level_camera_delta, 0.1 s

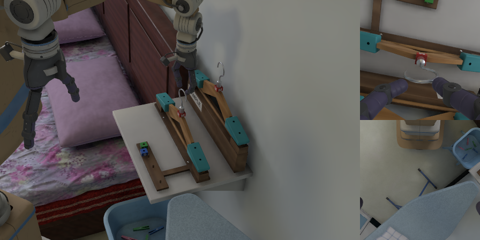R -214 571 656, 0 100 0, 40 0 92, 126, tips 0 -74 146, 0 74 147. L 51 876 1173, 0 100 0, -58 0 82, 27, tips 0 22 146, 0 -22 147. Base. Camera 1108, 3 65 76, 100 -4 0

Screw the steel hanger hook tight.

R500500500500500500500 L499518501500444500499t500500500 B500500500
